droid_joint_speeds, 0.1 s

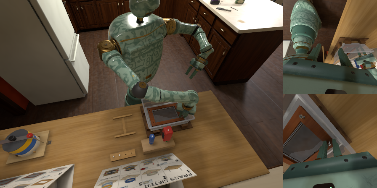R joints 83 3 -99 60 -123 90 -94, 530 -10 49, -1 0 -100, 81 59 -1, 18. L joints 21 72 -27 125 121 -84 -58, 341 249 136, -2 -55 -83, 87 -42 26, 57. Torso joints 358. Base. Camera 721 -485 854, -50 36 -78, 61 79 -2

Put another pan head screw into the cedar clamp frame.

[0.03, 0.00, 0.00, 0.01, 0.01, 0.03, -0.01, 0.79, 0.00, 0.00, 0.00, 0.00, 0.00, 0.00, 0.00, 0.48, 0.000, 0.000, 0.000, 0.00]
